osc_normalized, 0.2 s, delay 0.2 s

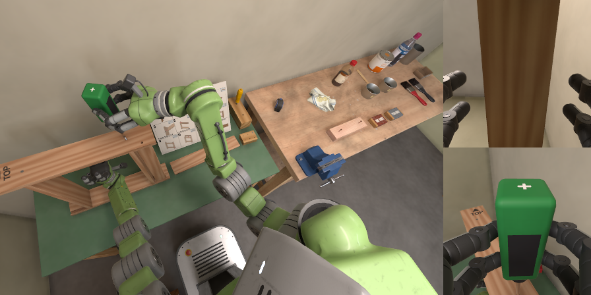R 552 147 595, 47 82 -32, 87 -48 5, 34, tips 19 -21 144, 18 30 147, -18 29 147, -18 -22 143. L 559 290 364, 0 -1 100, 100 0 0, 105, tips 18 60 147, 18 -60 147, -18 -60 147, -18 60 147. Base. Camera 175 56 1035, 35 -27 -90, -41 -90 11

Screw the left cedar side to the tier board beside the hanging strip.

[0.014, 0.005, -0.038, -0.013, 0.005, 0.013, 0.69, 0.000, 0.000, 0.000, 0.006, 0.001, -0.012, 0.006, 0.001, -0.019, 0.006, -0.005, 0.023, -0.002, -0.002, 0.002, 0.000, 0.000, 0.000, -0.65, 0.000, 0.000, 0.000, 0.000, 0.000, 0.000, 0.000, 0.000, 0.000, 0.000, 0.000, 0.000, 0.000, 0.000, 0.000]
